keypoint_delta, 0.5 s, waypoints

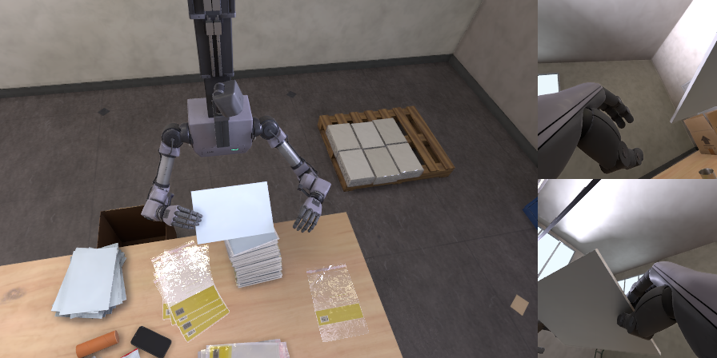R -199 1124 626, 97 14 -20, 6 -92 -38, 0, tips 15 39 124, 21 53 125, 5 53 125, -11 52 121, -28 49 109. L 176 1170 627, -52 44 -73, 3 87 50, 40, tips 15 -19 124, 23 -74 126, 5 -75 125, -13 -75 122, -34 -75 109. Base. Camera 1608, 5 81 59, 100 -6 0

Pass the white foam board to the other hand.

R500500500t503518493i499486494m500496499r500497499l500500500 L453498543403414551429402559t500500500i500500500m500500500r500500500l500500500
